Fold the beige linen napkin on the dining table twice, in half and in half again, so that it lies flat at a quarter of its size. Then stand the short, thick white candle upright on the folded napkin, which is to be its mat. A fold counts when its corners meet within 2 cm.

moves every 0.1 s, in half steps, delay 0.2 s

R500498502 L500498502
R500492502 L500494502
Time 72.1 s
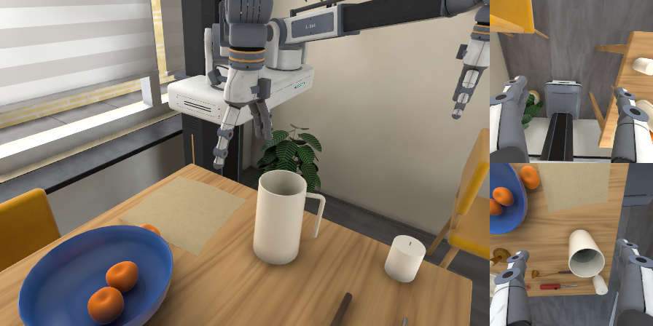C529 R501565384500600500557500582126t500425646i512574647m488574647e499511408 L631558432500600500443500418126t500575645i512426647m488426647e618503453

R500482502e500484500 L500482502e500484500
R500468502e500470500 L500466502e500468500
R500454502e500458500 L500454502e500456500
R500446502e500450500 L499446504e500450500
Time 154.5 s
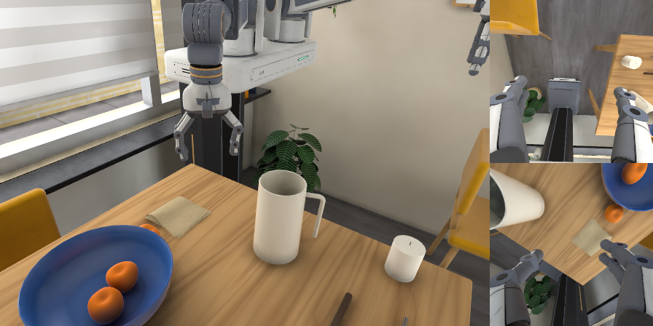C529 R482575396500600501401500485086t500448646i512551647m488551647e487513421 L631534432500600500443500418126t500575645i512426647m488426647e618478453

R623494467t500497500i500503500m500503500
R623496467t500497500i500503500m500503500
R623496467t500497500i500503500m500504500
R623498467t500497500i500503500
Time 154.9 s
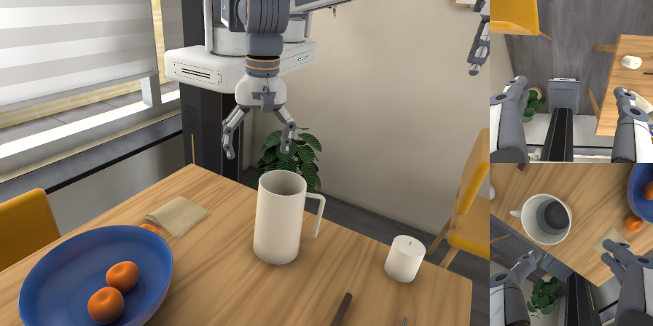C529 R511569388500600500401500485094t500444646i512555647m488555647e507509414 L631534432500600500443500418126t500575645i512426647m488426647e618478453

R623498467t500496500i500504500m500504500
R623498467t500496500
R623504467t500496500i500504500m500504500
R621514467t500497500i500504500
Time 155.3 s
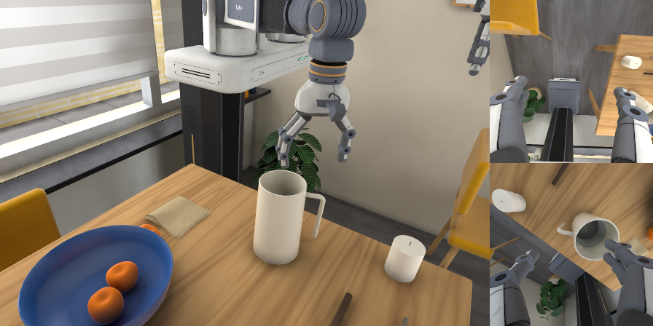C529 R534569382500600500401500485100t500441646i512558647m488558647e529509405 L631534432500600500443500418126t500575645i512426647m488426647e618478453

R616530468t500497499m500503499
R610548471t500497499i500504499m500504499
R601564473t500497500
R590576477m500503500
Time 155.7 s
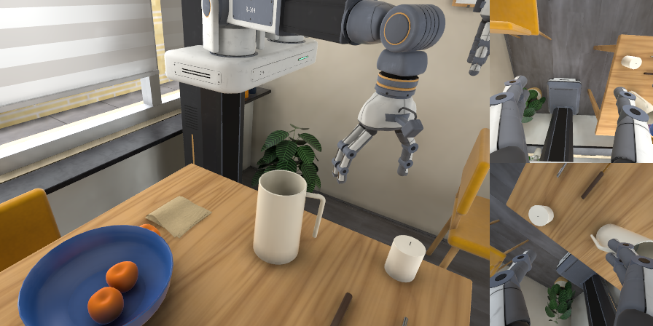C529 R564573373500600500401500485109t500436646i512563647m488562647e551512396 L631534432500600500443500418126t500575645i512426647m488426647e618478453

R569582483i500501500
R545582489
R519568496
R504550501
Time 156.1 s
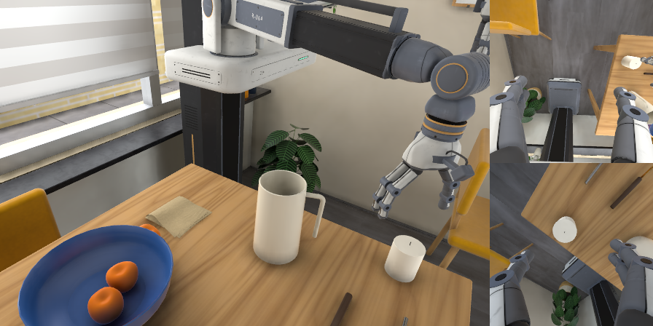C529 R583589368500600500401500485116t500433645i512566646m488566647e569526389 L631534432500600500443500418126t500575645i512426647m488426647e618478453

R500526502
hold
hold
R497496504
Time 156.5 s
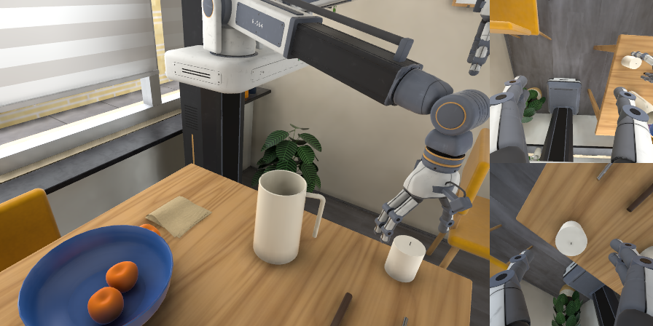C529 R586601367500600500401500485116t500433646i512566647m488566647e571536388 L631534432500600500443500418126t500575645i512426647m488426647e618478453

hold
hold
hold
R498496502
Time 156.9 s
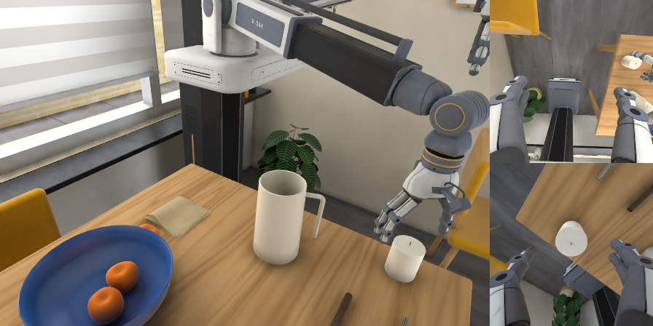C529 R586601367501600500401501485116t500433646i512566647m488566647e571536388 L631534432500600500443500418126t500575645i512426647m488426647e618478453

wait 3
R498518502t500501500i500499500m500499500
R498540500t500505500i500496500m500496500
R498552500t500505501i500496501m500497501
R498552500t500514502i500490502m500490502
R498548500t500505500i500495500m500494500
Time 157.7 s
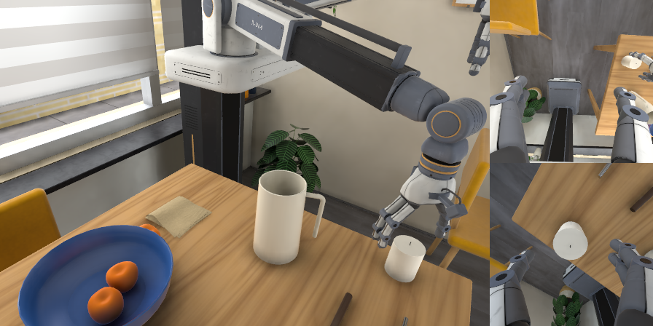C529 R585604367500600500401500485115t500433646i512565647m488566647e571540388 L631534432500600500443500418126t500575645i512426647m488426647e618478453

R500540502t500505499m500492499
R500522502t500497499i500499499m500499499
Rt500499499i500497499m500498499
Rt500501500
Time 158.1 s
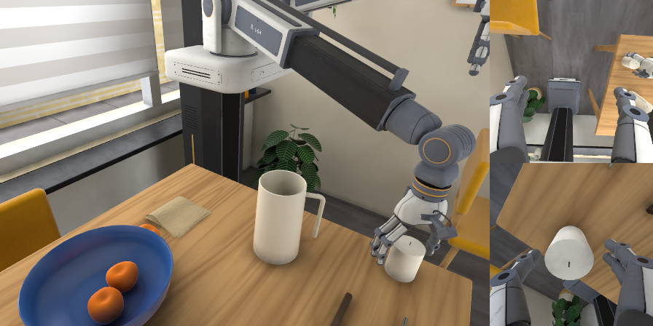C529 R585616367500600500401500485097t500444647i512557648m488557648e571549387 L631534432500600500443500418126t500575645i512426647m488426647e618478453

Rt500505500i500496500m500495500
Rt500518501i500487501m500486501
Rt500504500i500496500m500496500
Ri500495500m500496500
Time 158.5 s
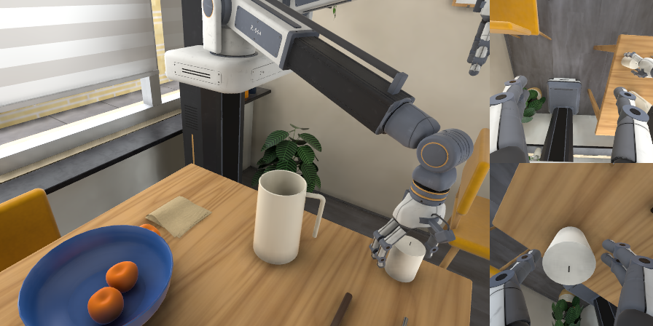C529 R585618367501600500401501485091t500445646i512554647m488553647e571550388 L631534432500600500443500418126t500575645i512426647m488426647e618478453

Rt500496499i500496499m500496499
Rt500500499m500496500
Rt500504500i500495500m500495500
Rt500505500i500495500m500495500
Rt500505500i500495500m500495500
Ri500495500m500495500
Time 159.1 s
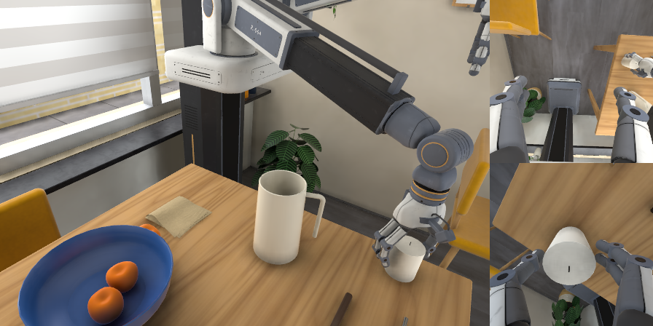C529 R585618367501600500401501485077t500450646i512544646m488544647e571550388 L631534432500600500443500418126t500575645i512426647m488426647e618478453

Rt500503500i500495500m500495500
Rt500505500i500495500m500495500
Ri500495500m500495500
Rt500505500i500495500m500495500
Rt500505500i500495500m500495500
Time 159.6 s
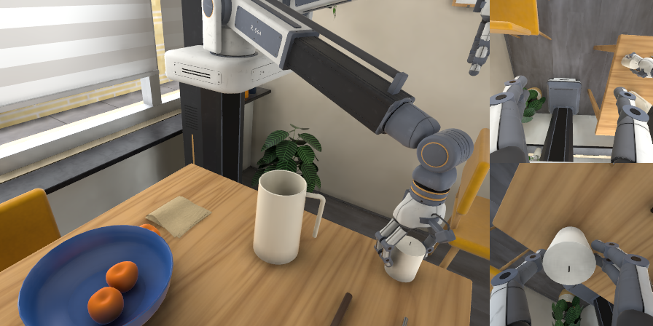C529 R585618367501600500401501485063t500456646i512537646m488537647e571550388 L631534432500600500443500418126t500575645i512426647m488426647e618478453

Rt500505500i500495500m500495500
Rt500501500i500500501m500495500
Ri500501500m500495500
Rt500505499i500497499m500497499
Rt500512498i500491498m500493498
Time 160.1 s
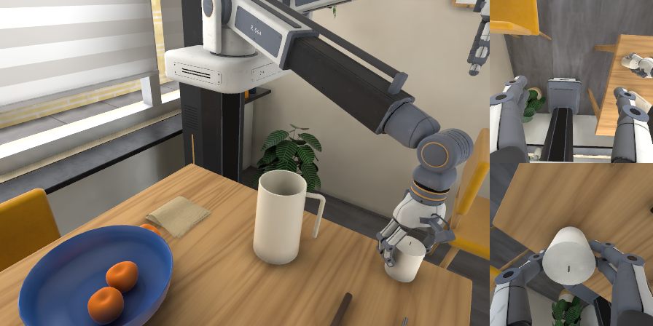C529 R585618367501600500401501485054t500461646i512533647m488530647e571550388 L631534432500600500443500418126t500575645i512426647m488426647e618478453

Rt500518496i500487497m500489497
Rt500518496m500488497
Rt500518496i500487497m500487497
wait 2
R500476502
R498454502
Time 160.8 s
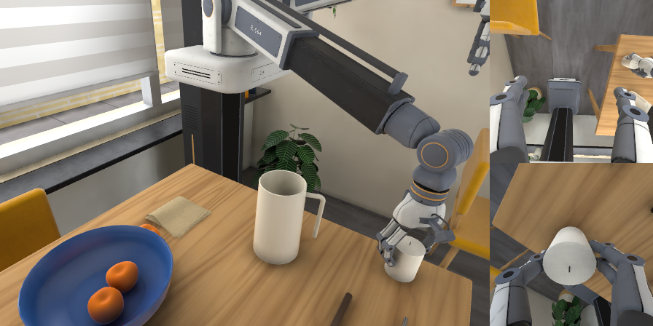C529 R585618367501600500401501485050t500463645i512532646m488529646e571550388 L631534432500600500443500418126t500575645i512426647m488426647e618478453

R489436506
R478424510
R469410512
R463402513
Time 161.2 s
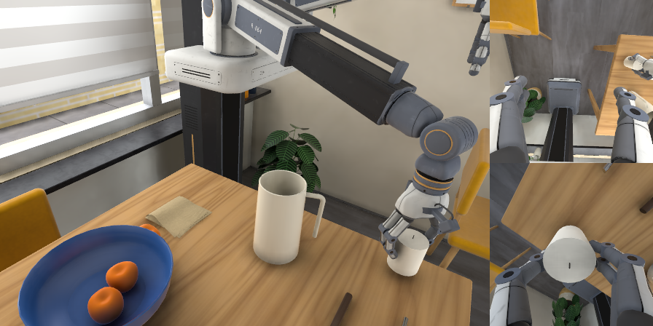C529 R585610367501600500401501485049t500463645i512532646m488528646e570544388 L631534432500600500443500418126t500575645i512426647m488426647e618478453

R460398515t500517497i500485497m500491498
R460398515
R456402516
R449406518
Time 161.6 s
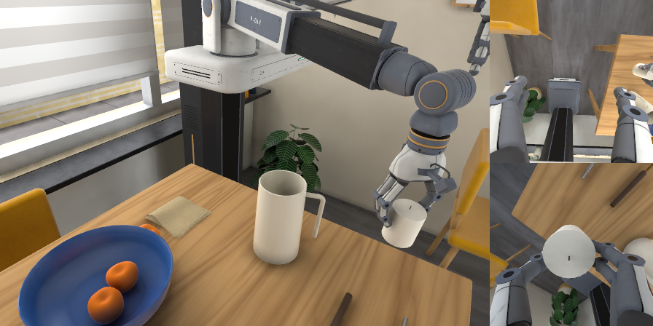C529 R577591370501600500401501485048t500464645i512533646m488526646e563527391 L631534432500600500443500418126t500575645i512426647m488426647e618478453

R436416522
R425428526
R413448529
R405466534
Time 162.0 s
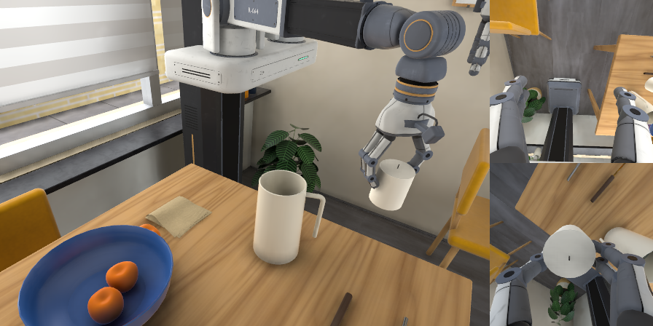C529 R566572373501600500401501485048t500464645i512533646m488526646e553511396 L631534432500600500443500418126t500575645i512426647m488426647e618478453

R401482535
R399492535
R397496535
R399496535
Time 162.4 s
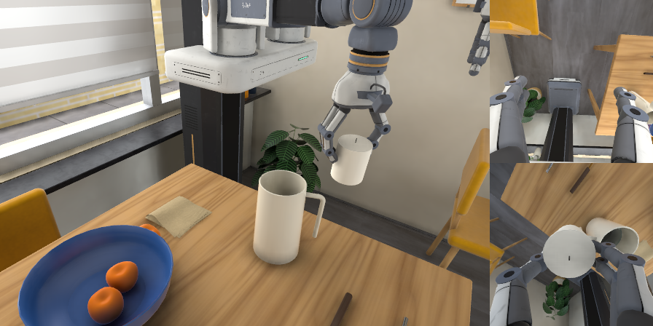C529 R547564380501600500401501485048t500464645i512533646m488526646e536505403 L631534432500600500443500418126t500575645i512426647m488426647e618478453

R399496535
R399496535
R399496537
R399496537
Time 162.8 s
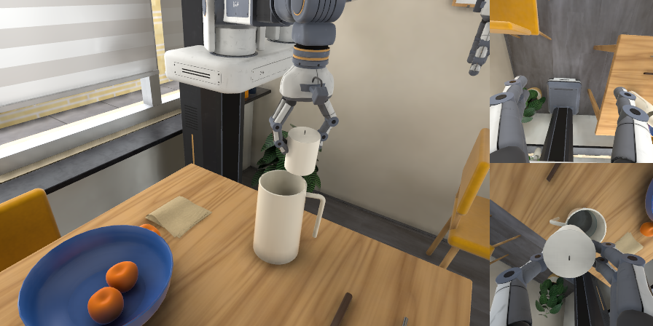C529 R525564387501600500401501485048t500464645i512533646m488526646e518505411 L631534432500600500443500418126t500575645i512426647m488426647e618478453

R399500535
R399504535502500502500
R402514533508500502500
R404526532512500500500
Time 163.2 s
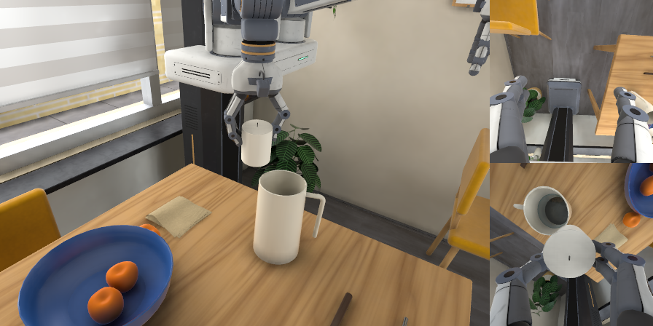C529 R503565394501600500401501485048t500464645i512533646m488526646e500506419 L631534432500600500443500418126t500575645i512426647m488426647e618478453

R411540529513500498500
R417552528511500498500
R425564526
R430572525502500500500
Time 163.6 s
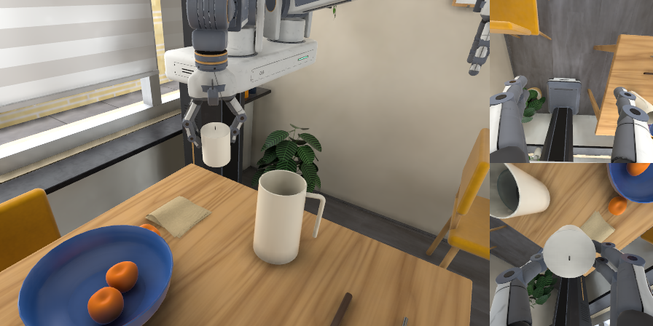C529 R483571401502600507401503485048t500464645i512533646m488526646e484511422 L631534432500600500443500418126t500575645i512426647m488426647e618478453

R434574524498500500500
R439572520
R453556519496500501500
R467538514496500501500
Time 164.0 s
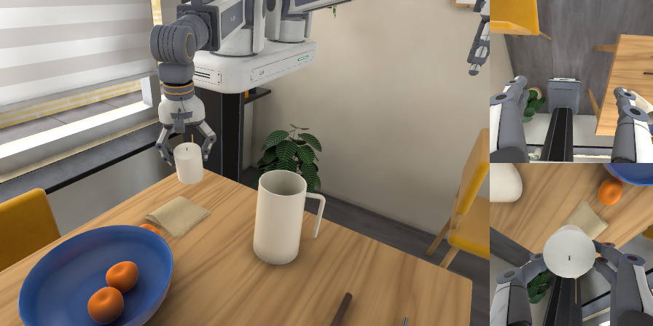C529 R468586406503599510401504485048t500464645i512533646m488526646e472523425 L631534432500600500443500418126t500575645i512426647m488426647e618478453

R484518509
R495502503
hold
hold
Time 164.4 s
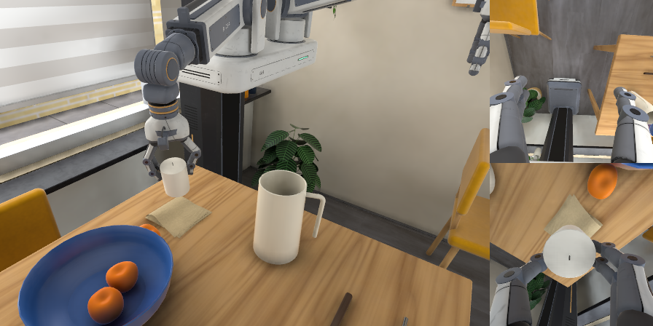C529 R460596408503600508401504485048t500464645i512533646m488526646e466530427 L631534432500600500443500418126t500575645i512426647m488426647e618478453

R500496502
hold
R500510502498500500500
R501532504496500501500
R501550504495500503500
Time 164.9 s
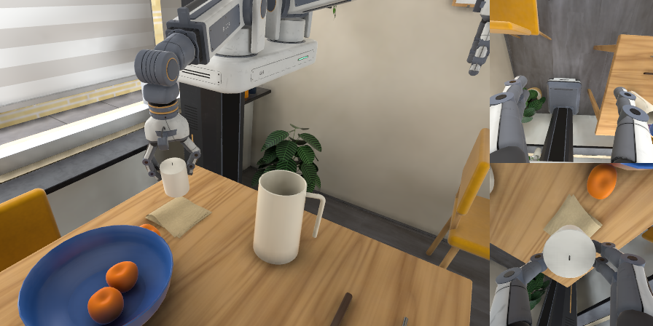C529 R460596408503600508401504485048t500464645i512533646m488526646e466530427 L631534432500600500443500418126t500575645i512426647m488426647e618478453

R499560504493500503500
R499556504491500502500
R499540506491500502500
R501524504
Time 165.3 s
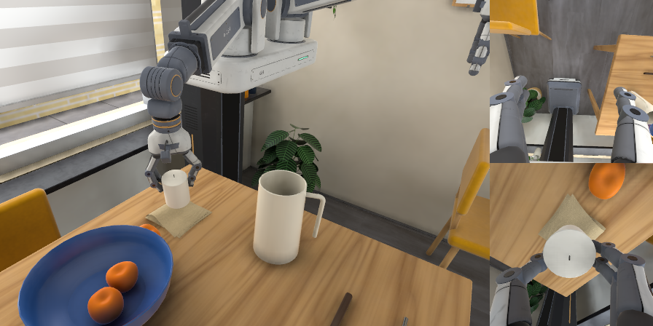C529 R460606408501600504401502485048t500464645i512533646m488526646e467538429 L631534432500600500443500418126t500575645i512426647m488426647e618478453

R502516502
R500512502498500500500
R500510502
R500506502
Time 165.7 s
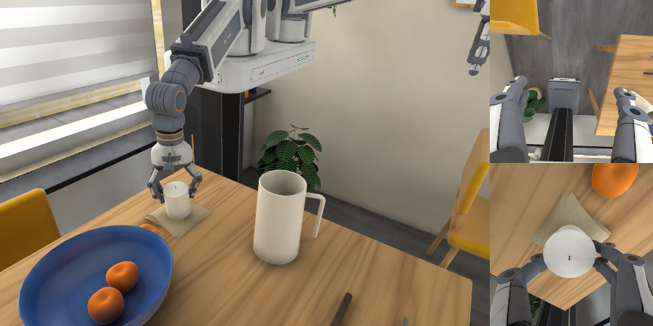C529 R460613409500600501401500485048t500464645i512533646m488526646e467543431 L631534432500600500443500418126t500575645i512426647m488426647e618478453

hold
R500502502
hold
hold
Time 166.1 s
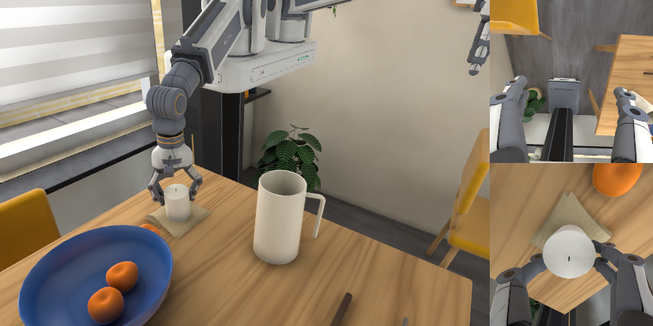C529 R460615409500600500401500485048t500464645i512533646m488526646e467545431 L631534432500600500443500418126t500575645i512426647m488426647e618478453

hold
R500502500t500508499i500492499m500496500
Rt500501500i500499500m500499500
Rt500499500i500502500m500502500
Rt500498500i500503500m500503500
Rt500497500i500504500m500504500
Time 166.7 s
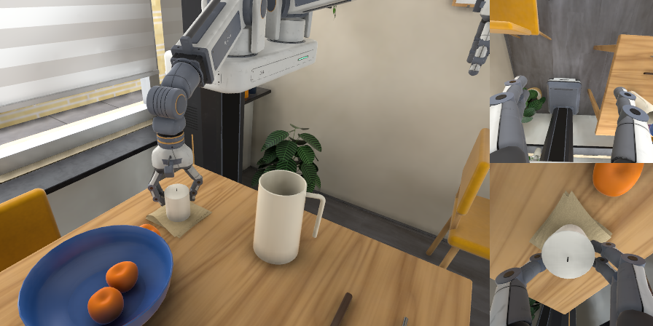C529 R460616409500600500401500485049t500463645i512533646m488526646e468545431 L631534432500600500443500418126t500575645i512426647m488426647e618478453

Rt500493500i500508500m500512500
Rt500483499i500515500m500521500
Rt500479499i500520500m500526500
Rt500486500
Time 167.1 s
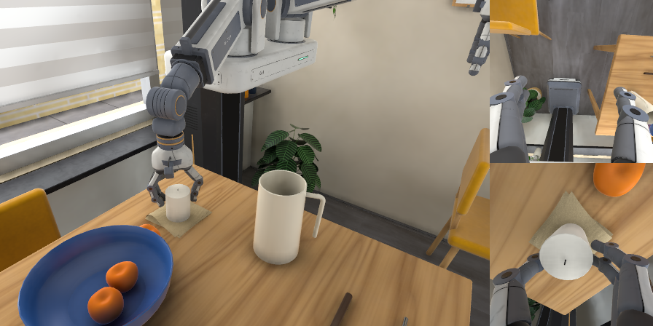C529 R460616409500600500401500485062t500457645i512539646m488534646e467545431 L631534432500600500443500418126t500575645i512426647m488426647e618478453

Rt500494500m500511500
hold
hold
hold
hold
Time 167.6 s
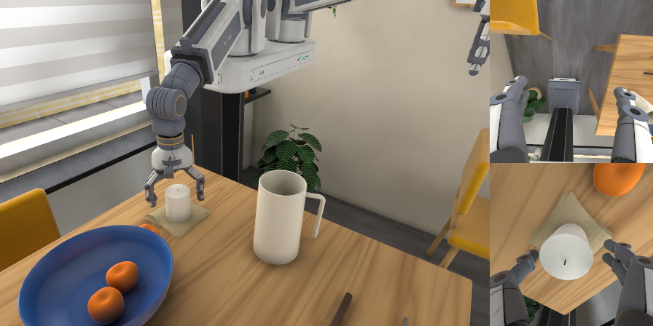C529 R460616409501600500401501485098t500441645i512557646m488557647e467545431 L631534432500600500443500418126t500575645i512426647m488426647e618478453

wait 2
R500486502t500499500i500502500m500501500
R500462502504500499500
R500442500507500497500t500498500i500503500m500503500
R498432498509500498500
R499426496507500497500t500496500i500504500m500504500
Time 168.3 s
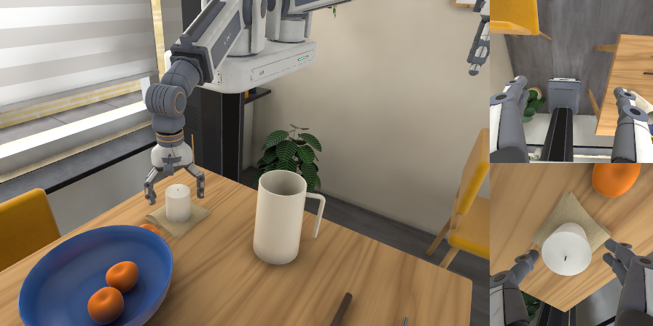C529 R460614409501600500401501485099t500441645i512558646m488557647e467542431 L631534432500600500443500418126t500575645i512426647m488426647e618478453

R500420490504500499500
R500414480500500500500t500494500i500506500m500506500
R500410469493500503500
R500420469491500502500t500496500i500505500m500505500
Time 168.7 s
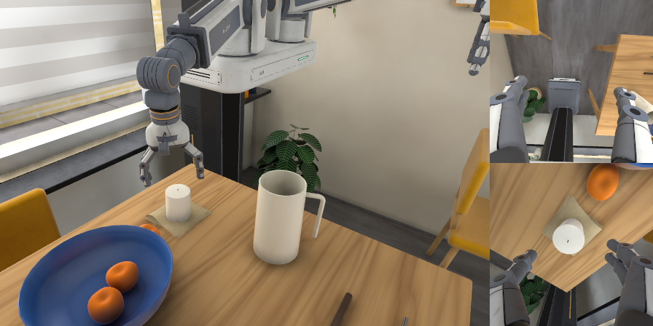C529 R460600408502600505401503485106t500438645i512561647m488561647e466531428 L631534432500600500443500418126t500575645i512426647m488426647e618478453

R500438478491500502500
R499462485i500501500
R499482494
hold
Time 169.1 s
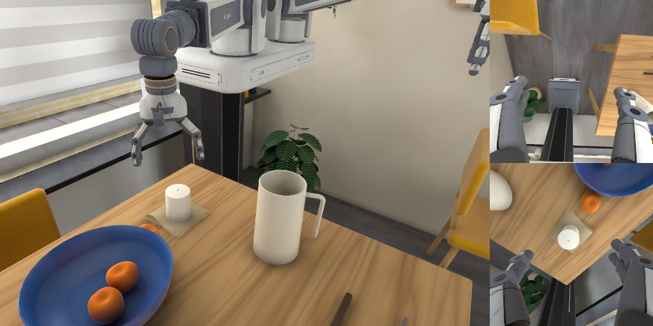C529 R460581401501600501401501485118t500432645i512567646m488567647e467518425 L631534432500600500443500418126t500575645i512426647m488426647e618478453

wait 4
R502500502
hold
hold
hold
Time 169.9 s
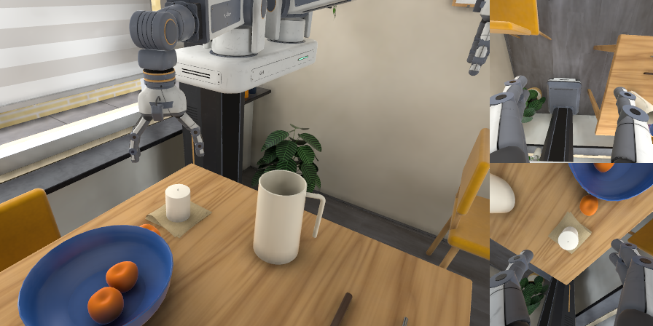C529 R460579400500600500401500485118t500432645i512567647m488568647e467517425 L631534432500600500443500418126t500575645i512426647m488426647e618478453

hold
hold
hold
hold
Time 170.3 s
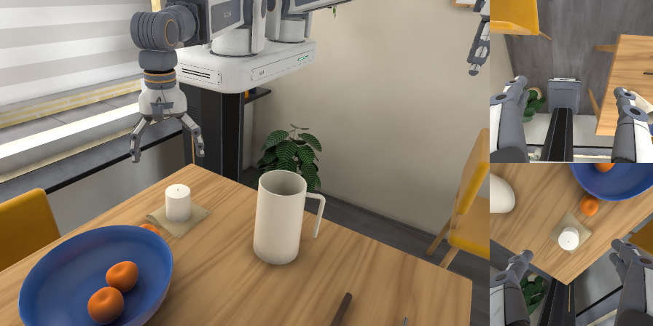C529 R460580400500600500401500485118t500432645i512567647m488568647e467517425 L631534432500600500443500418126t500575645i512426647m488426647e618478453

hold
hold
hold
hold
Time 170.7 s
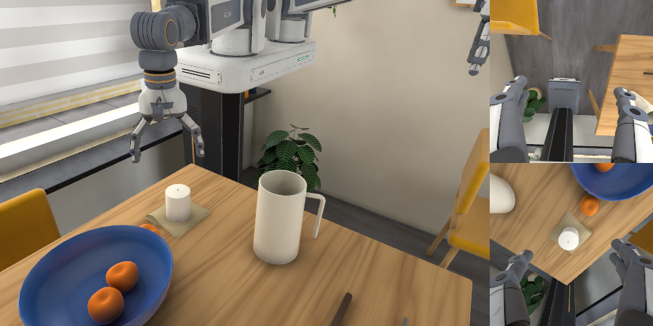C529 R460580400500600500401500485118t500432645i512567647m488568647e467517425 L631534432500600500443500418126t500575645i512426647m488426647e618478453

done
